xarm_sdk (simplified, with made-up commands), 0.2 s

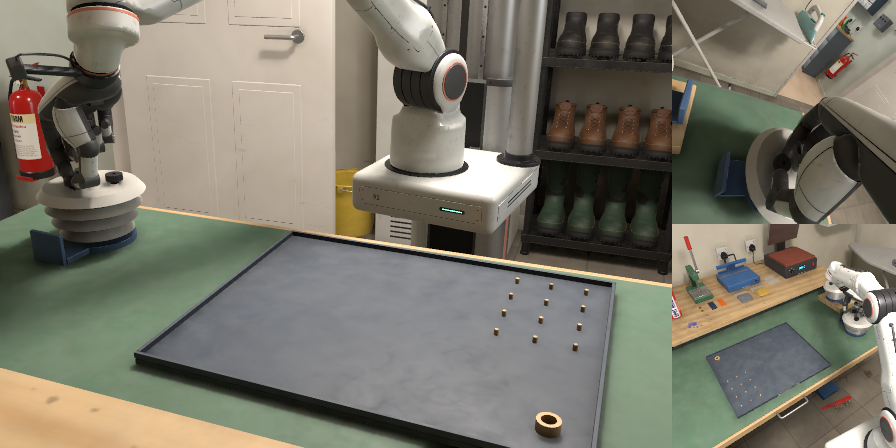R 668 -319 926, -2 1 -100, -35 -94 0, 9, tips 26 44 155, 25 86 157, 9 62 98, -14 58 89, -30 58 80. Base. Camera 1359 528 1263, -81 -46 -36, -50 87 0
arm.set_servo_cartesian([667.7, -319.4, 926.4, -179.9, 1.1, -20.3])
arm.set_gripper_position(55)
arm.move_thumb(25.5, 44.0, 154.7)
arm.move_index(25.3, 86.1, 157.1)
arm.move_middle(9.1, 62.4, 98.3)
arm.move_ring(-14.0, 58.2, 88.5)
arm.move_little(-30.4, 57.7, 79.5)
base.move(0.0, 0.0, 0.0)

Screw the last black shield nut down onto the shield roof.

arm.set_servo_cartesian([668.5, -319.6, 926.7, -180.0, 1.2, -20.3])
arm.set_gripper_position(95)
arm.move_thumb(25.0, 39.5, 154.7)
arm.move_index(25.8, 90.2, 156.6)
arm.move_middle(9.1, 62.4, 97.6)
arm.move_ring(-14.1, 58.2, 88.1)
arm.move_little(-30.3, 57.7, 79.2)
base.move(0.1, 0.0, 0.0)
